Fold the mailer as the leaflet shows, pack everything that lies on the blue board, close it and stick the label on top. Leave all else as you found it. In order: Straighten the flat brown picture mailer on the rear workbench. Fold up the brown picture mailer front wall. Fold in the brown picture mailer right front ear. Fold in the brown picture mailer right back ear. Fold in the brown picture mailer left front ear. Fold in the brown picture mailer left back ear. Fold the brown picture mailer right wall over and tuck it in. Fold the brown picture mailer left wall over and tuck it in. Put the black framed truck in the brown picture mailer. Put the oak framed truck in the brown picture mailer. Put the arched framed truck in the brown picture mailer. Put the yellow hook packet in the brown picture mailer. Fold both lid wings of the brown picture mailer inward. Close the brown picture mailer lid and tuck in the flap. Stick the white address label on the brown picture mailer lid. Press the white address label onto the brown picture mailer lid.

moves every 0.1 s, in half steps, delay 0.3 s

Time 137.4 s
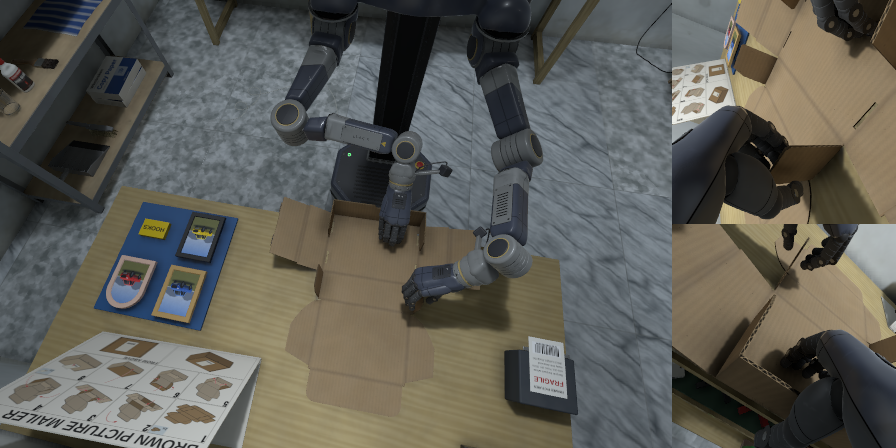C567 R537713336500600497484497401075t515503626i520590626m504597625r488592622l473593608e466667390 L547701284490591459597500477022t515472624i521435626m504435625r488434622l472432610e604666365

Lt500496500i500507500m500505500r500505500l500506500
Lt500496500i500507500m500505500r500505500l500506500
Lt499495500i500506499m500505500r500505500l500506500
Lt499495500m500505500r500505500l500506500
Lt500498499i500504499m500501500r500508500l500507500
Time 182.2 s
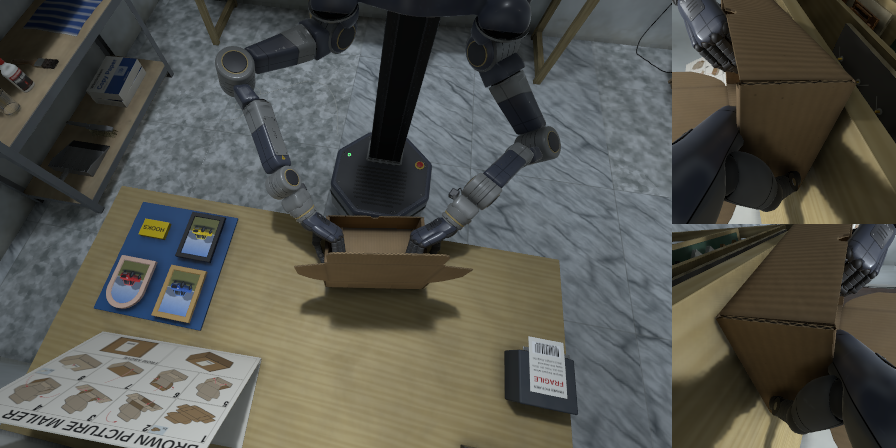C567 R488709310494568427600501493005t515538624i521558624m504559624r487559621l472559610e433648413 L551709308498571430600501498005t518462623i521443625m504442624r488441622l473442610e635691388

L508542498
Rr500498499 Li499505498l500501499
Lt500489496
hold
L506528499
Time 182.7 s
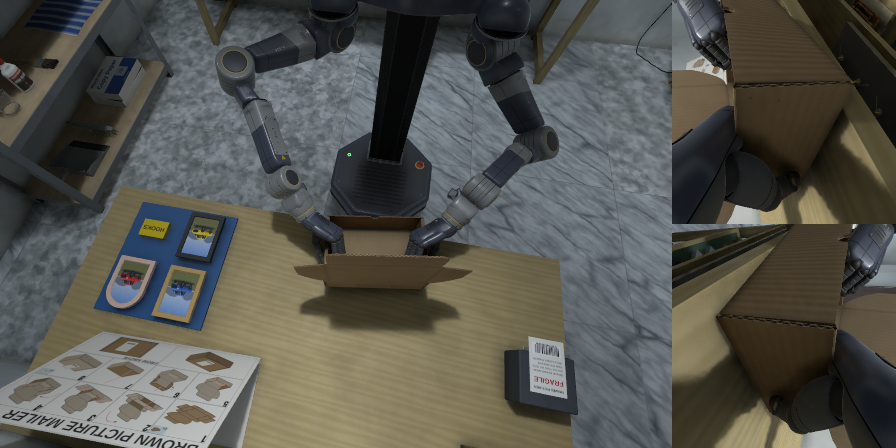C567 R488709311494568427600501492005t516538624i521558624m504559624r488560622l472559610e433648413 L551710308498571430600501499006t517462623i521442624m504441624r487441622l473441610e635692388

L503518498
L502516499
hold
hold
hold
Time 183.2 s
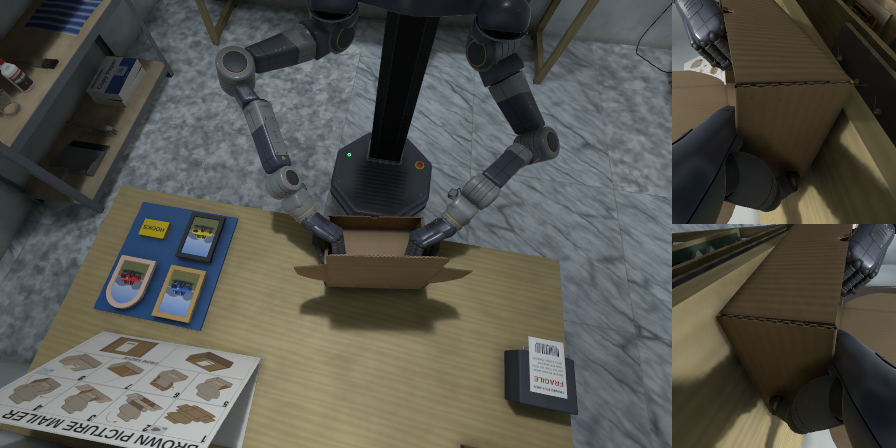C567 R488709311494569427600501492005t516538624i521558624m504559624r488559621l472559610e433647413 L551710308499571430600500498006t517462623i521442624m504441624r487441622l473442609e635692388

R497514499t501513495i500497499r500499500 L502512499
R496520500t500512496m501499500 L502508499t499490497i500504499
R494526501t500511496i500498500 L502506499t498491497
R494530501t501510496i500497499 Lt498492497
R494532501 L502508499t497492497m500501500r500501500
R494528501 Ll500500501
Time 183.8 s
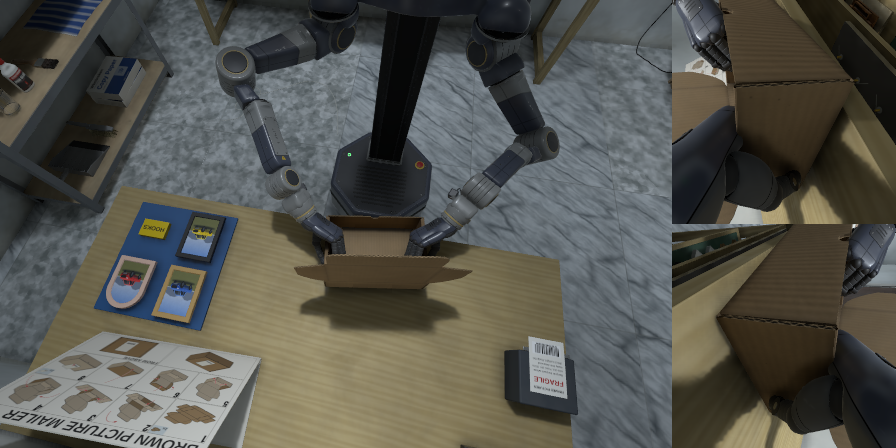C567 R488710310494568427600501492005t515538624i521558624m504559624r488560622l472559610e433648413 L551710308499570429600500498006t518462623i521442625m504441624r487441621l473442609e635692388

R498516497495492499500t501509497 L502508499496502500500t497491497i500505498m500502499
R498504489497488499500 L498506497r500502499
R489502481496498498500 L490506480496506500500l500502499
R474504476495512499500i499498499 L480506463496512500500i499504499m500501500
R465504477495518499500 L475506454496516500500
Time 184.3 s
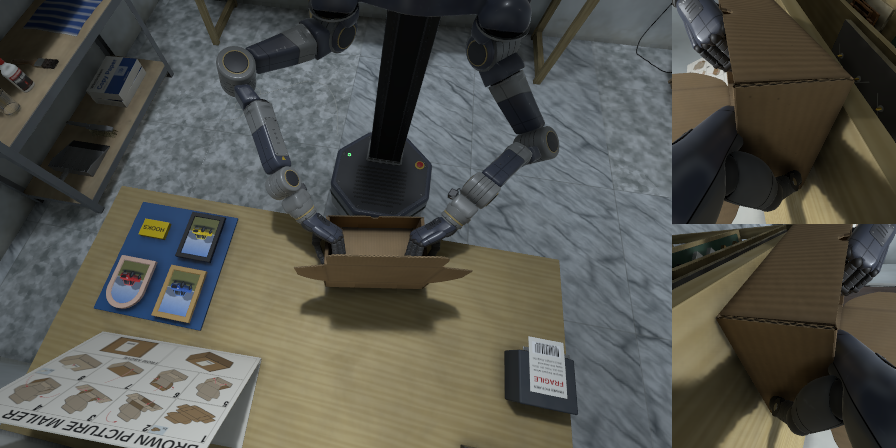C567 R488710310494569428600501493006t515538623i521558624m505559625r488559622l472559610e434648412 L551709308499570428600500498006t518462623i521442625m504441625r487441622l473441610e635692388

R465502477496518498500 L476506452496518500500r501500500
R474504483497512499500r500498499 L476506452494518501500
Rt500506498 L479506457494516501500t498493498i500503499e469486476
R493504497497502499500t500502500i500499500m500499500r500499500l500499500 L488506472t499498499i500501500r499500500
R497504499t500500499i500501500m500501500r500502501l500502500 L496506489495506503500t500501500i500499500m500499500r499499500l500499500
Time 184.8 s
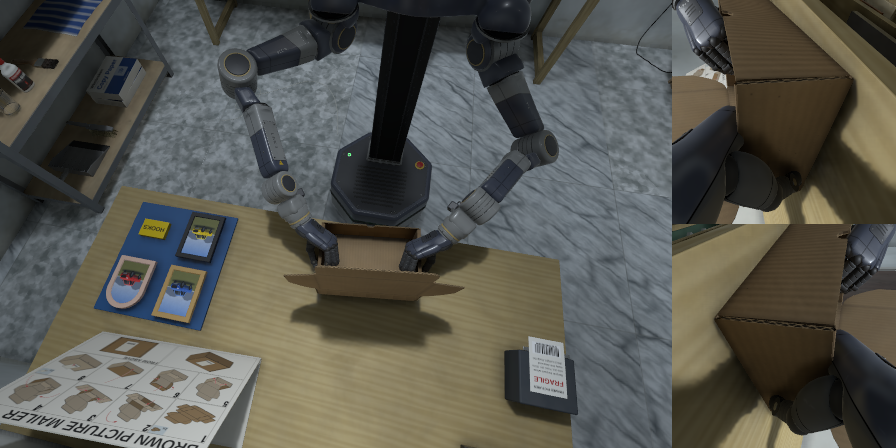C567 R483709305488569429599500484006t515538623i520559624m505560625r488560622l473560610e435647411 L546709298493570429599500489006t518463624i521443625m504442624r487442621l473443609e629688381

Rt500499499i500503500m500503500r500504501l500504500 Lt500502500i500498500m500497500r499498500l500498500
Rt500498499i500505500m500505500r500505500l500505500 Lt500503500i500496500m500496500r500496500l500496500
Rt500497500i500506500m500506500r500505500l500505500 Lt500504500i500495500m500495500r500495500l500495500
R498504501t499491501i500507501m500506501r500507500l500510500 Lt498509500i500492500m500493500r500491500l499489500
Rr500505500l500508500 Ll500491500
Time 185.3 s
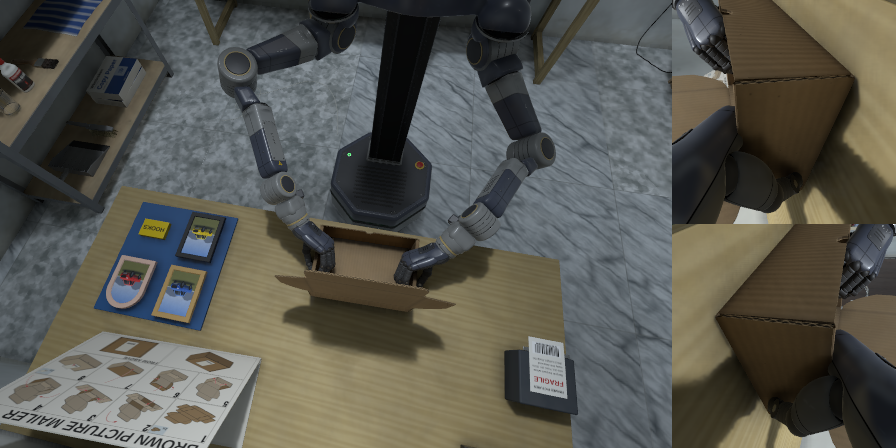C567 R481709304486569429598500480009t516535624i520559624m505560625r488561622l473560610e435646411 L542709292487569429598500482009t518465624i521442625m504441624r487441621l473442609e625685377

Rm500503500 Lt498505501i500495501m500496501l500493500
Lm500498501
Lt499501500
Rt500499500e497522502
Rm499500500e495532503
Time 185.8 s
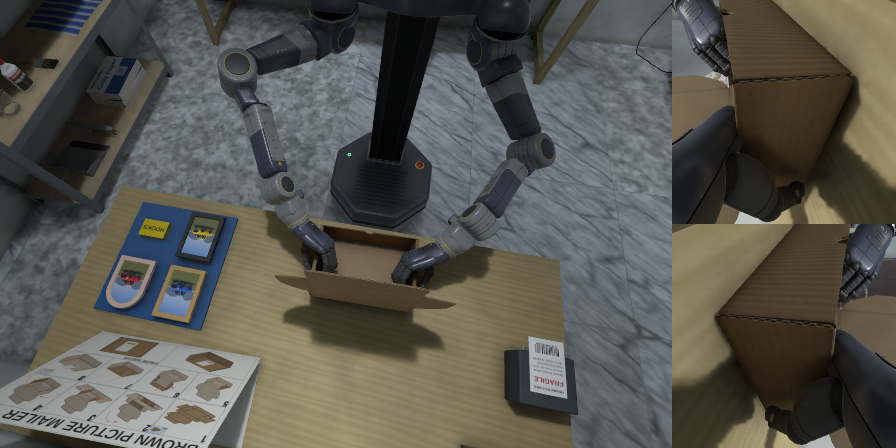C567 R481709304486569429598500481026t515526624i520568625m505568625r488569622l473571610e435647411 L542709292487569428598500482028t516474624i521432625m504432625r487431621l473430609e625685378

Ri501501500e494536506 Lt499500500e500506504
Re495538508 Le500506504
R499484505503500501500t500496500i500505500m500504500r500504500l500504500e493522509 L502488503502500499500t499504500i500496500m500496500r500496500l500496500
R500448512507500500500 L503450510508500498500
R503424521514498496500 L504424523515502498500e505450481
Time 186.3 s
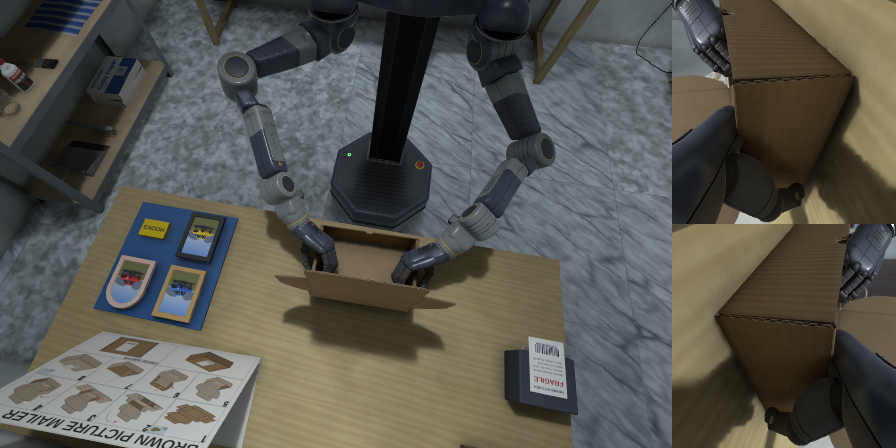C567 R481709304486568428598500481028t515525624i521568625m504569625r488569622l473571610e434650412 L542709292487569428598500482029t516475624i521431626m504432625r487431621l473429609e625685378

R507426535525498495500 L507424538524502497500e503442482
R509436542529500494500 L509436542530500496500l500499500e500444481
R509442542532500495500 L508442540532500495500
R504456530525500495500 L504456530525500495500
R502480515512500497500 L502480515
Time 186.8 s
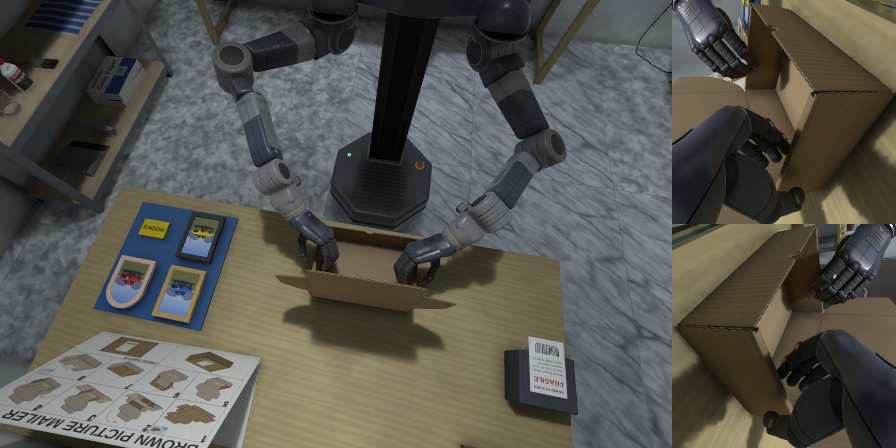C567 R482695310489578439598500482036t514521624i521573625m504573625r487573622l473575610e433639414 L543695298489579439598500482036t515479624i521428626m504428625r487427621l473426609e627673373

L500496504
hold
hold
hold
hold
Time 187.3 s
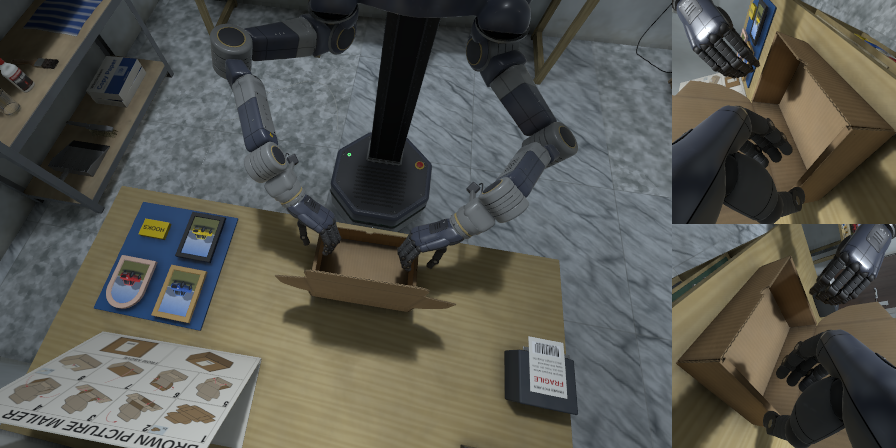C567 R483688315491587451598500482036t515521624i521573625m504573625r488573622l473575610e435634414 L544688303491587451598500482036t515479624i521428626m504428625r487427621l473425609e626668371

L500500504
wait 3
Rt500498500i500503500m500501500
Rt500485502i501518500m500510501r500504500
Rt500465497i501538493m500530497r500517500l498510499
Rt501452487i500546486m500546489r500538494l498523495
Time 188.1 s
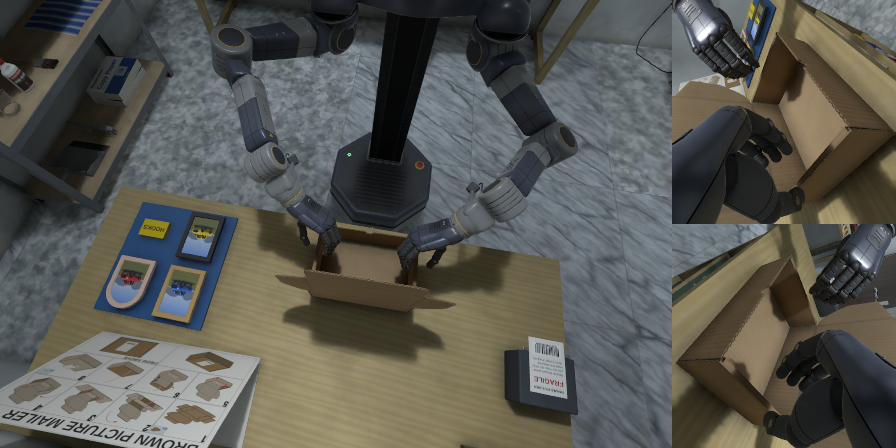C567 R483688315491587451598500482036t514521624i521573625m504573625r488573622l473575610e435634414 L544688303491587451598500482036t515479624i521428626m504428625r487427621l473425609e626668371

Rt499459482i500538483m500541486r500547486l496538484
Rt499475485r500540483l498534481
Rt500490491i500509494m500513492r500522487l499525481
Rm500507495
Rt501499498l500506493
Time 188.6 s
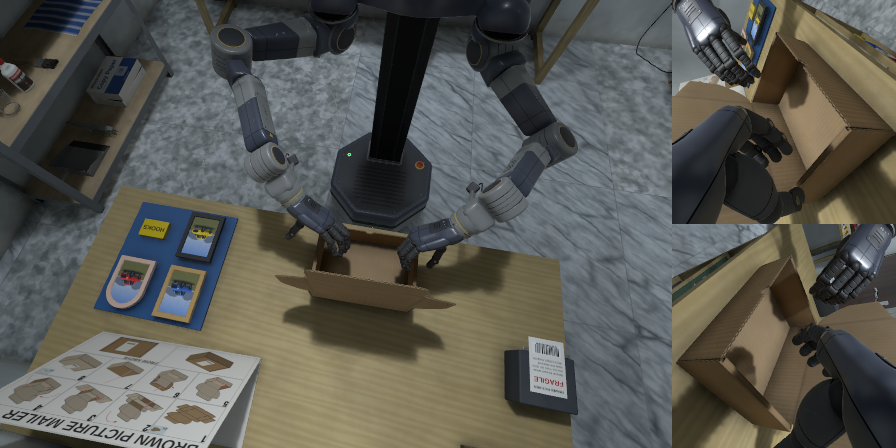C567 R483688315491587451598500482096t514470612i521625611m504620615r487616614l470606600e435634414 L544688303491587451598500482036t515479624i521428626m504428625r487427621l473425609e626668371

hold
Re496522498
Re493534497
R491498520503502498500t500506506i500491507m500493507r500493507l502493508 L519498512501498502500
R471494552510508497500t500512510i500487510m500489510r500488510l502489511e473502540 L555492530505494504500
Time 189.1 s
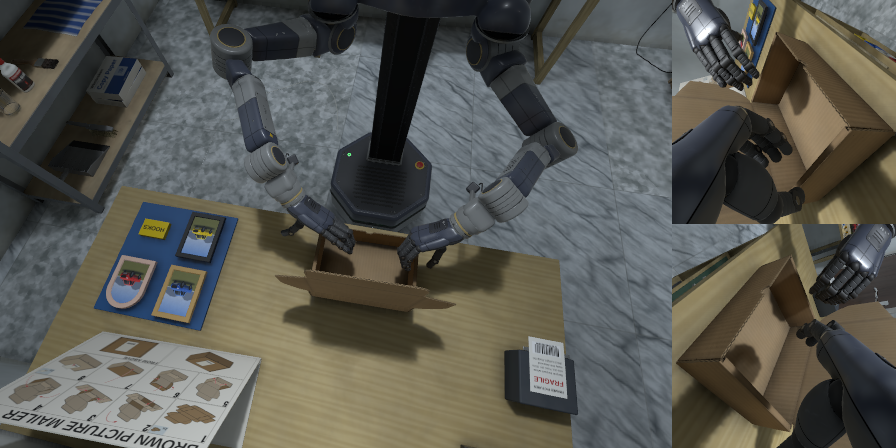C567 R483688315491587451598500482096t515464606i521630607m504630608r487631604l469624584e435634414 L544688303491587451598500482036t515479624i521428626m504428625r487427621l473425609e626668371

R457490580514510496500i500487510m500488510r500488510l502489511e461502563 L584488547509490507500
R452490587514510496500t500509506i500489508m500488508r500488508l501496504e461508568 L592486552510488508500
R451492585515510493500t500505503i500495504m500494504r500494504l500496504e464522568 L593488549510490508500
R450494584516512492500t500504502i500496502m500495502r500495503e469518570 L592488548509490507500
R449494582517512494500t500504502m500498501r500498501 L590488549509488507500
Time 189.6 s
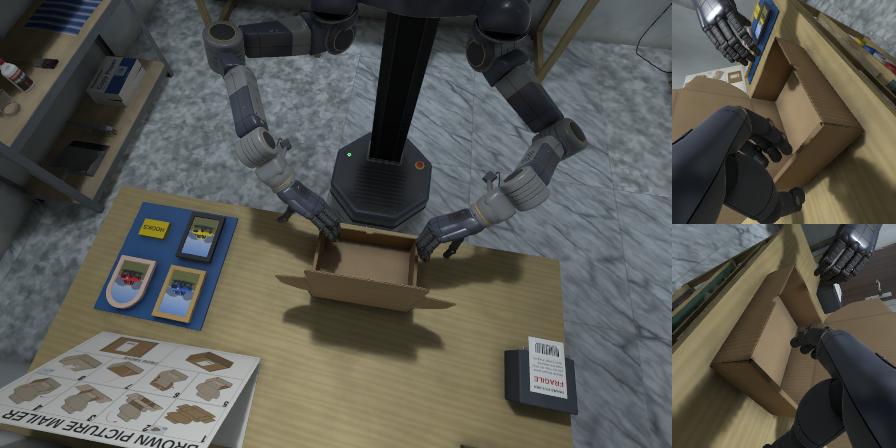C567 R476687328490590458597499476096t515475615i521617618m504619618r487619614l472614595e428637422 L557687311490588454599504488036t515479624i521428626m504428625r487427621l473425609e635671377

R450492584516510495500t500500501i500498501l500499501 L591488550509488507500
R451490585516510495500t500498498i500496501m500498501 L593488549510490505500e543514560
R451492585516510495500t500497499i500501500m501500500 L593488549511490507500e541508561
R452492583517510494500t500502501i500501500 L592488548511490507500e535510563
R452492583517510494500i500502499m500501500 L592488548509490507500e530510561
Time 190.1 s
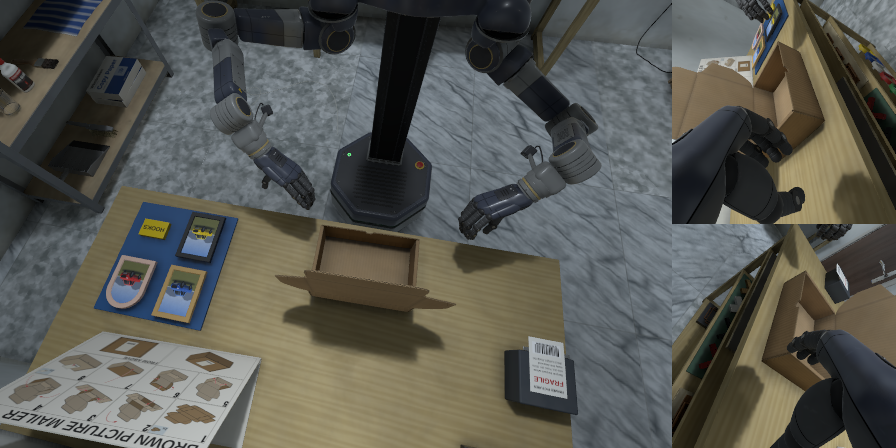C567 R461685354492596474594498465096t515480619i521611621m504612622r487613618l472610598e420639447 L585683326488591460599512500036t515479624i521428626m504428625r487427621l473425609e653678397

R450494584516510495500 L592488548509490507500e525508562
R450494584516512495500 L591490550510488505500
R460494569514510496500 L591488550510488505500
R481496535 L592488548509490507500
L592490548509490507500e515494549
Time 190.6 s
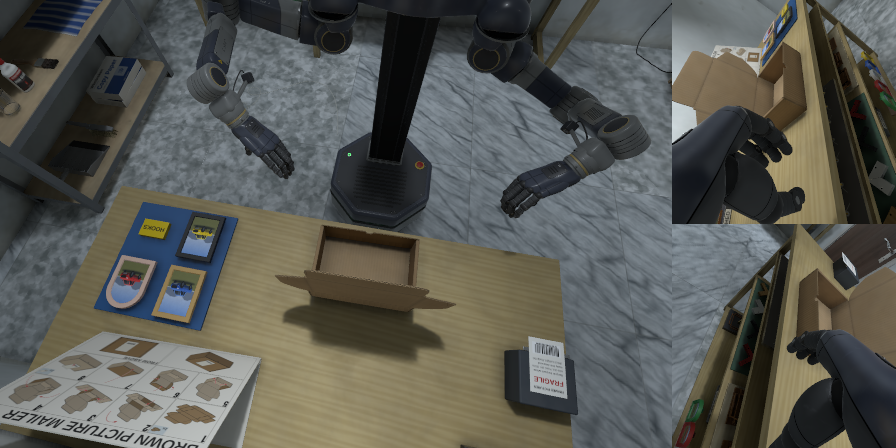C567 R448684375495599487590499456096t515481620i521611621m504613622r487613618l472610598e419637464 L608681338486593466598519510036t515479624i521428626m504428625r487427621l473425609e660680412

R502500499 L592490548510490505500e515490549
L592488548510488505500e512490544
L591488550509488507500e510488540
L574490542506492506500
L536494521504496502500
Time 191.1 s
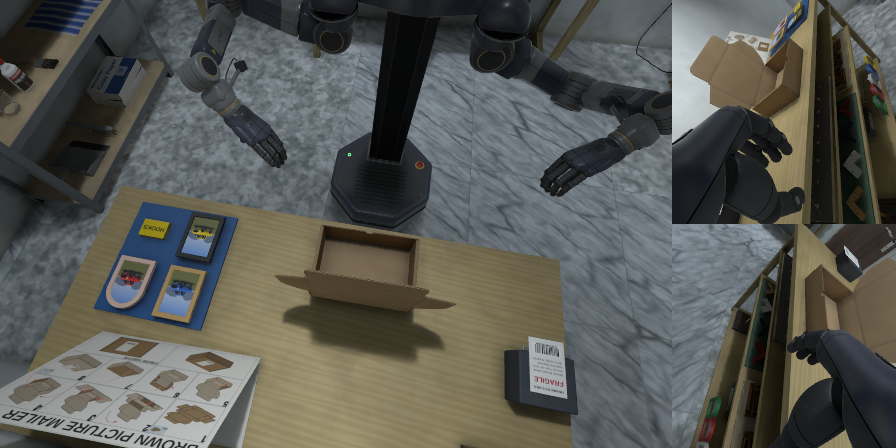C567 R444683381496600492589500454096t515481620i521612621m504613622r487613618l472610598e421636471 L633678351483595473595523522036t515479624i521428626m504428625r487427621l473425609e664681427

L508498505
hold
hold
hold
hold
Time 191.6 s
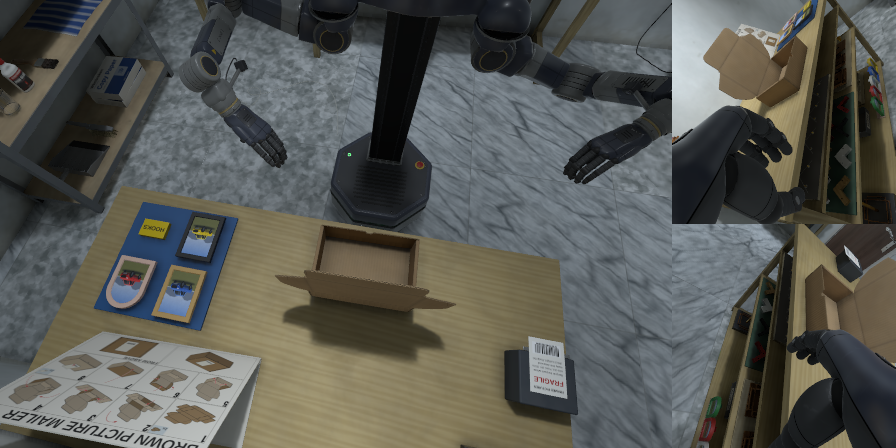C567 R444683381496600492589500454096t515481620i521612621m504613622r487613618l472610598e421636471 L645676358481595476593526528036t515479624i521428626m504428625r487427621l473425609e666679433

R499498503
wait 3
Re497512499
Re495526499
Re492540495
hold
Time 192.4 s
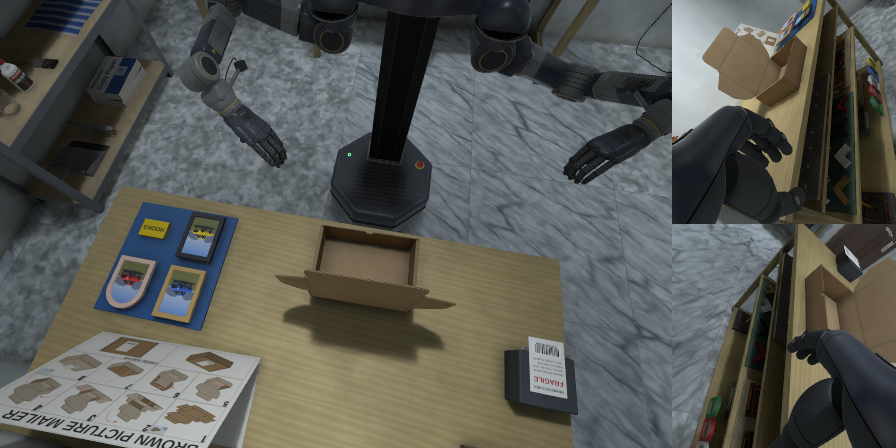C567 R444683381496600492589500454096t515481620i521612621m504613622r487613618l472610598e421636471 L645676358481595476593525528036t515479624i521428626m504428625r487427621l473425609e666679433

hold
Re499506498
hold
hold
hold
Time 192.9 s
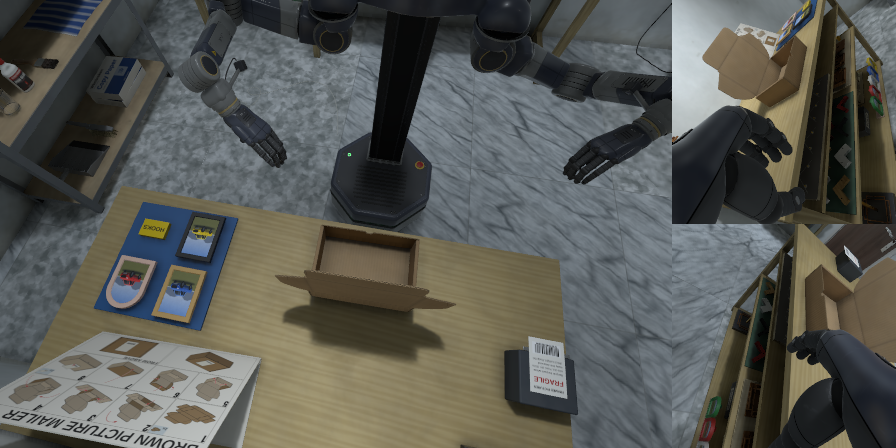C567 R444683381496600492589500454096t515481620i521612621m504613622r487613618l472610598e419642470 L645676358481595476593525528036t515479624i521428626m504428625r487427621l473425609e666679433

B501496502
B505488507
B509478513
B513467519
B517458524
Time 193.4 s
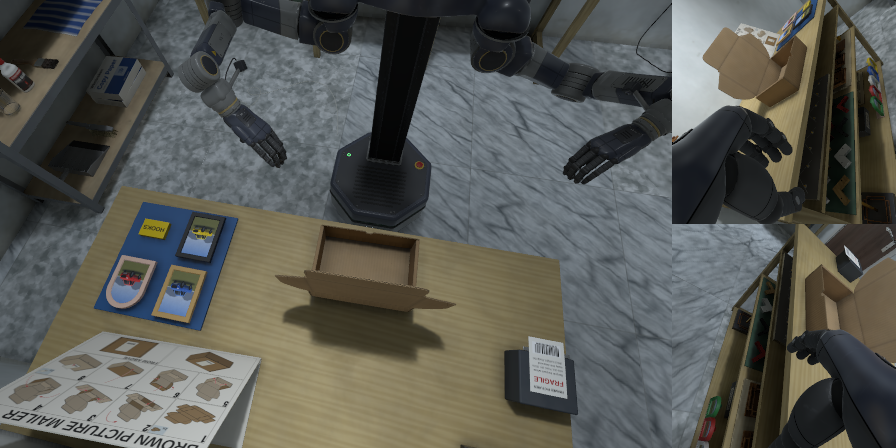C567 R444683380495600492589501454096t515481620i521612621m504613622r487613618l472610598e417643468 L645677359481595475592526528036t515479624i521428626m504428625r487427621l473425609e664679434

B521451528
B523446531
B524442533
B525441534
B525441535
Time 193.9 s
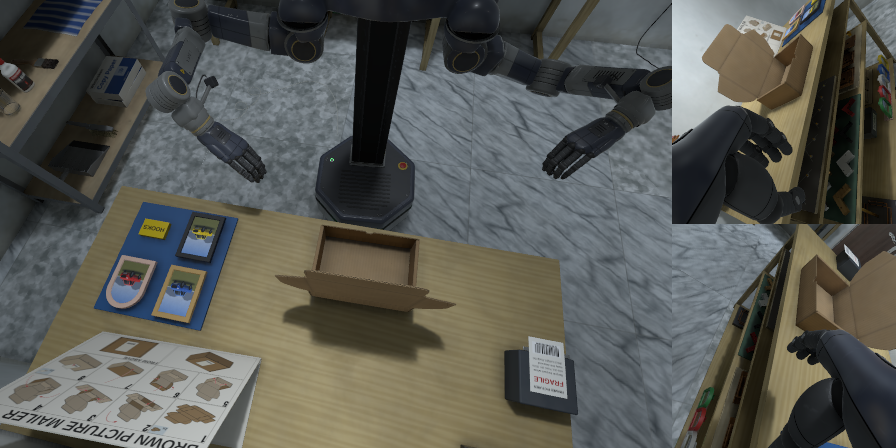C567 R429683367496600492592500462096t515481620i521612621m504613622r487613618l472610598e399643455 L631676362483595474590525536036t515479624i521428626m504428625r487427621l473425609e648679438

B524443534
B522447531
B520453527
B517460523
B513469518
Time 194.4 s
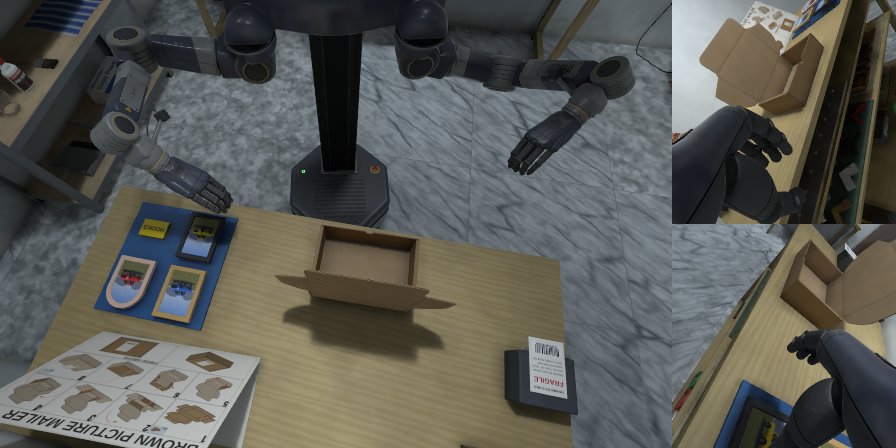C567 R407683341498600492597500475096t515481620i521612621m504613622r487613618l472610598e363643422 L608676365488595472584525548036t515479624i521428626m504428625r487427621l473425609e611679443

B508479512
B504489506
hold
hold
hold
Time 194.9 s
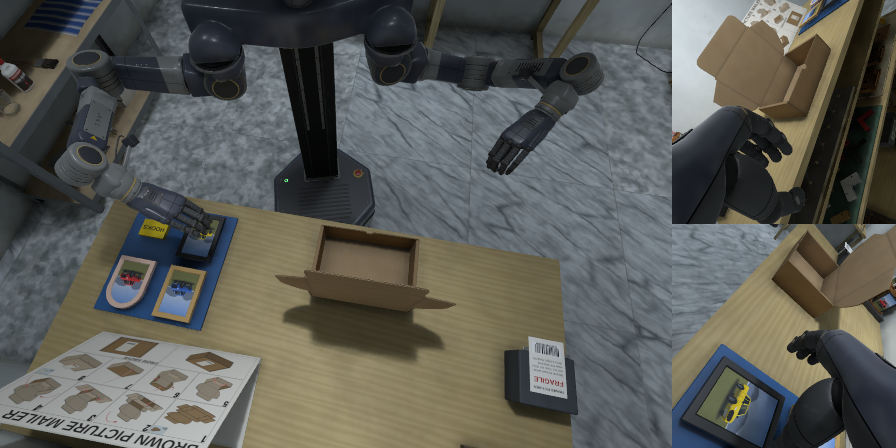C567 R399684330498600492598500481096t515481620i521612621m504613622r487613618l472610598e350643408 L598676365489595471581525553036t515479624i521428626m504428625r487427621l473425609e597679444

hold
hold
hold
hold
R501506502
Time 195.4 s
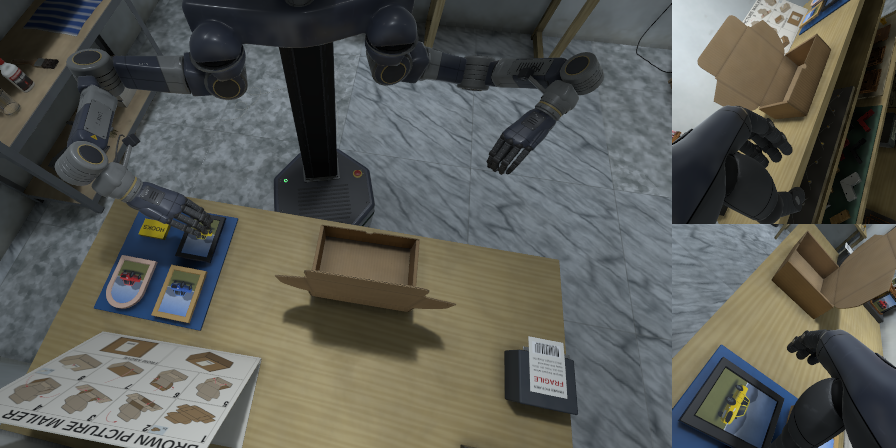C567 R400683330498600491598500481096t515481620i521612621m504613622r487613618l472610598e350643407 L598676366489595471581525553036t515479624i521428626m504428625r487427621l473425609e597679444

R500538500
R501574497
R501588497
R500582500
R501564502
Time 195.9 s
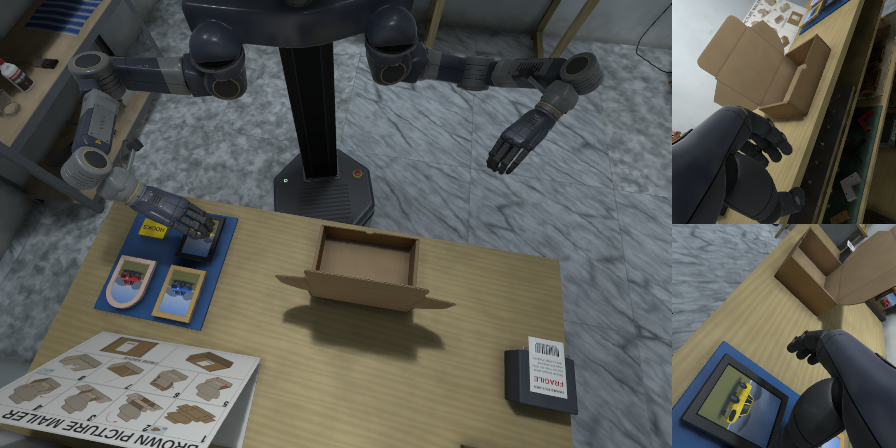C567 R399689329498600492598500481096t515481620i521612621m504613622r487613618l472610598e350645407 L598676366489595471581525553036t515479624i521428626m504428625r487427621l473425609e597679444

R499546503
R498534501
R498526501
R501514502
hold
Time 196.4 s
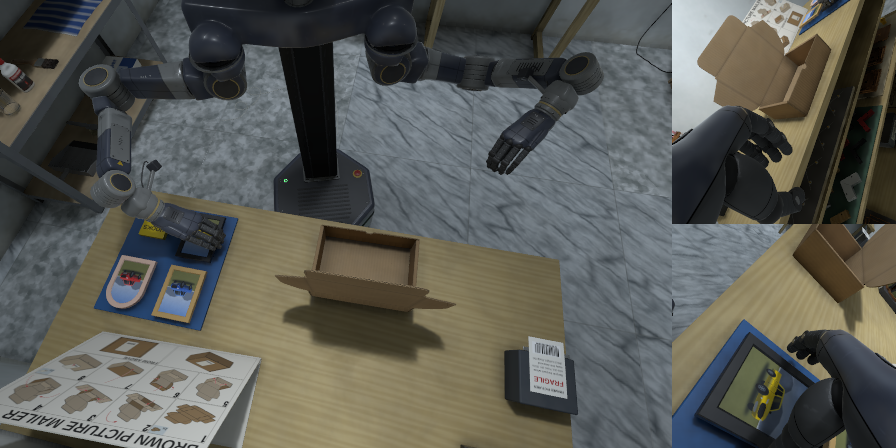C567 R400708329498600492598500481096t515481620i521612621m504613622r487613618l472610598e349654407 L598676366489595471581525553036t515479624i521428626m504428625r487427621l473425609e597679444

hold
Rt500505503i500497502m500495503r500496502l500492505
Rt500513505i500490505m500487503r500488503l501487508
Rt500513504i500489504m500487502
Rt500511502i500488503m500489501r500491502
Rt500501501i500501500m500499501r500498501l500501500
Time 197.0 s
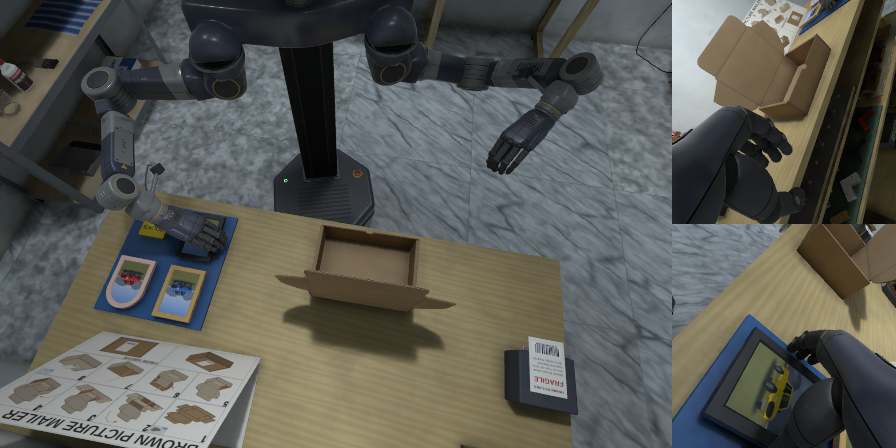C567 R400710329498600491598500481096t515482620i521611621m504612623r487612619l472609599e349656407 L598676366489595471581525553036t515479624i521428626m504428625r487427621l473425609e597679444

Rt499510503i500500501m500498501r500498501
Rt500520504i500495502m500496501
Rt500523504i500490502
Rt500525504i500487504m500491500l499500500
Rt499523504i500486504m500490500l499499501
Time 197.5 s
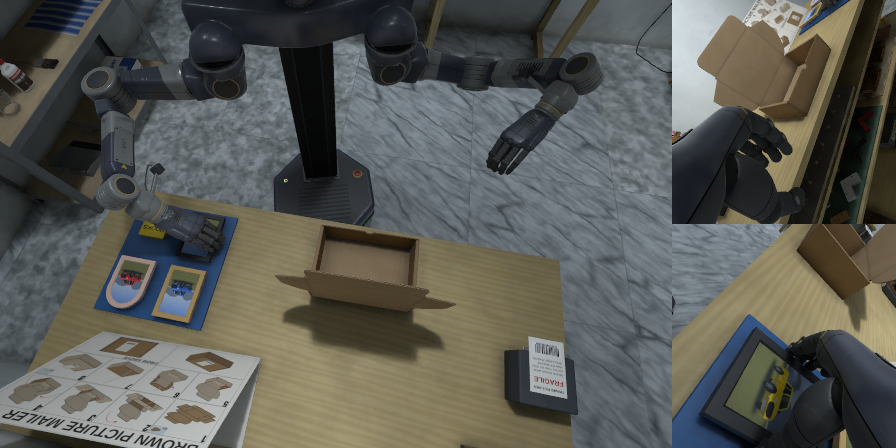C567 R400710329498600491598500481096t515488623i521606624m504602626r487602622l473598606e349656407 L598676366489595471581525553036t515479624i521428626m504428625r487427621l473425609e597679444

hold
hold
R498500501
R498490501
R498478501
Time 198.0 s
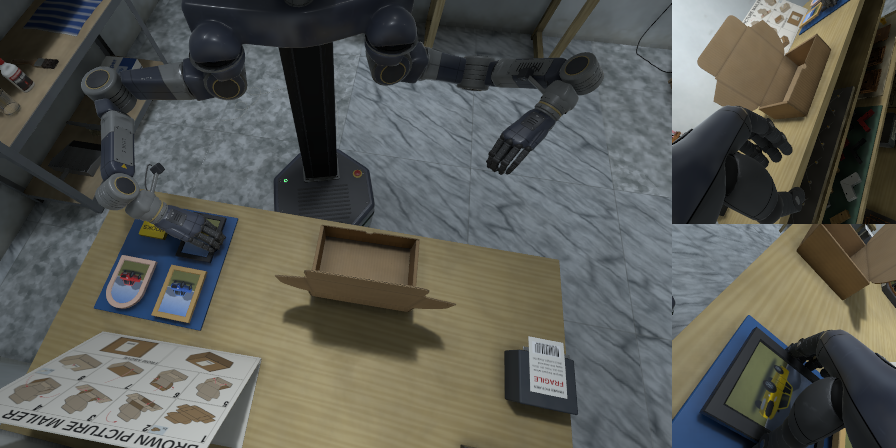C567 R400710329498600492598500481096t515489624i521605625m504602625r487602622l472597606e349656407 L598676366489595471581525553036t515479624i521428626m504428625r487427621l473425609e597679444

R498460501t500525504i499488503
R498448501
R499444503
R501446502
R501468502
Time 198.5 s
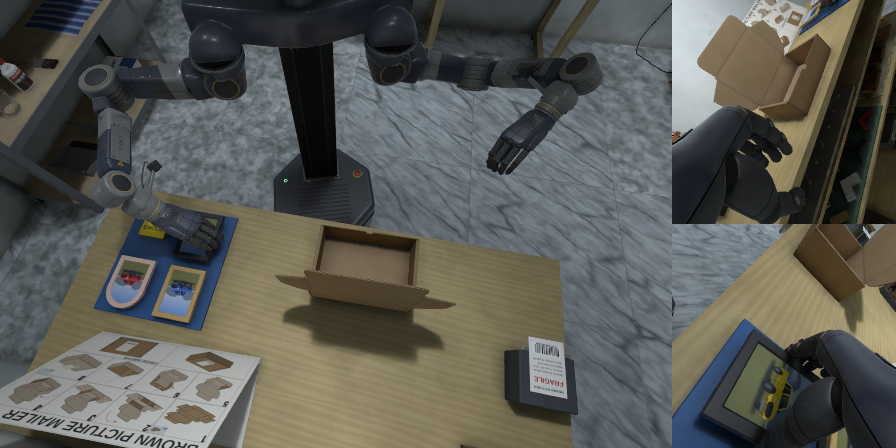C567 R400705329498600491598500481096t515489623i521604625m504602625r487602622l472597606e349653407 L598676365489595471581525553036t515479624i521428626m504428625r487427621l473425609e597679444

R501490502
R498498501
hold
hold
hold
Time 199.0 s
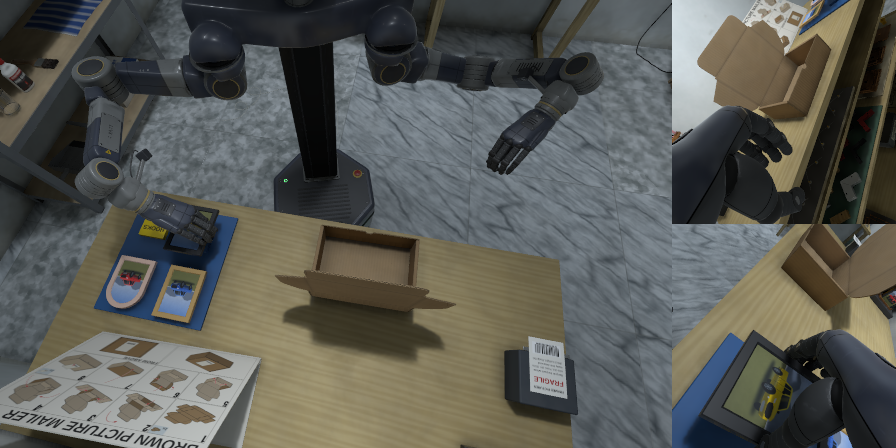C567 R400695329498600491598500481096t515489623i521604625m504601625r487602622l472597606e349648407 L598676366489595471581525553036t515479624i521428626m504428625r487427621l473425609e597679444

R543494493
R587490485e510492450
R605488481
R604486479
R601486482499498498500
R601488482499498498500t501526504i499489503m501493500
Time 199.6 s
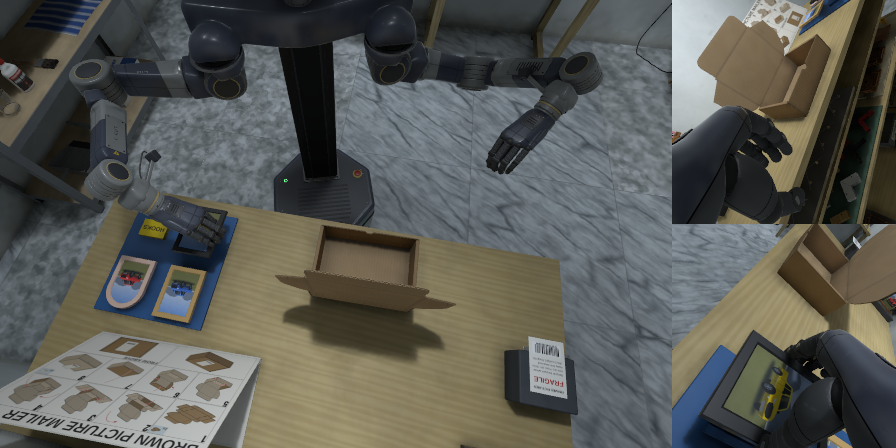C567 R409694327498600492598500481096t515489623i521604625m504601625r487602622l472597606e350647402 L598676366489595471581525553036t515479624i521428626m504428625r487427621l473425609e597679444

R602488483
R601488482
R601486482e551494422
R601486482499498498500
R601488482
